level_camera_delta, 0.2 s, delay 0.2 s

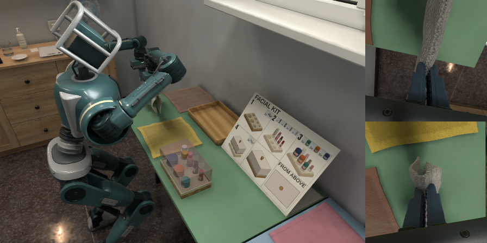R -135 667 1167, -1 100 0, -89 -1 -46, 5. L -222 669 1336, 0 100 0, -89 0 -45, 4. Base. Camera 823, 0 59 81, 100 -1 0

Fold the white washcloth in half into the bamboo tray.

R505486501499500500495 L505485504501500500496 B500500500
